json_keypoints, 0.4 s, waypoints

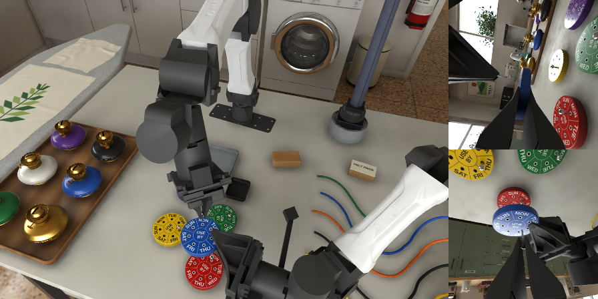R 486 -218 134, 37 36 -86, -70 72 0, 6. L 493 -184 85, 0 -100 -2, -1 2 -100, 11. Camera 743 -61 604, -64 -28 -72, -40 92 0
{"right": {"points": [441.8, -261.6, 236.6, 495.1, -227.7, 133.8, 477.0, -209.0, 133.8]}, "left": {"points": [492.2, -64.1, 87.1, 492.3, -183.8, 69.4, 492.8, -184.3, 100.9]}}

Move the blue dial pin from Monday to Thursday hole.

{"right": {"points": [482.1, -247.5, 221.2, 530.5, -209.5, 117.7, 516.6, -195.2, 118.4]}, "left": {"points": [492.4, -64.2, 87.9, 492.6, -184.0, 75.3, 492.9, -184.3, 96.9]}}
